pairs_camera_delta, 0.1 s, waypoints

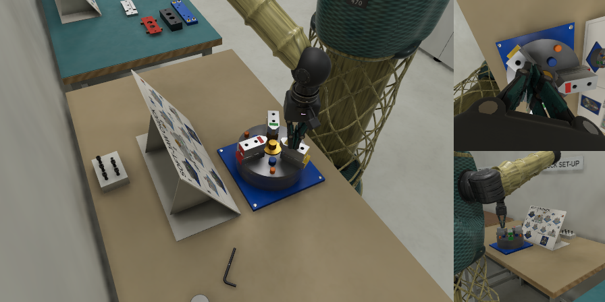R 183 -35 906, -1 65 76, -100 -6 4, 3. Base. Camera 832, 1 -65 -76

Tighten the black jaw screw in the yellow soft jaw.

position x=+1 y=+0 z=+0 rotation rx=-0.3 ry=+23.4 rz=+27.4 grip=-3 | base forward=+0 left=+0 turn_left=+0.0
